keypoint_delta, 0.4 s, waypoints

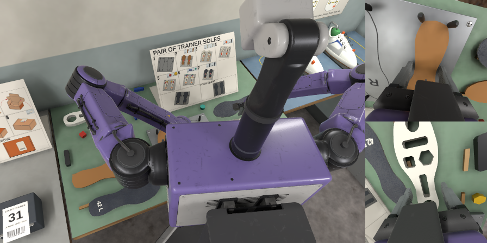R 336 919 723, -6 99 12, 38 13 -91, 75. L 27 943 535, 0 100 1, -92 0 -40, 68. Base. Camera 968, 4 79 61, 100 -5 0

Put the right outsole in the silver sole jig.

R500500500 L500487500 B500500500
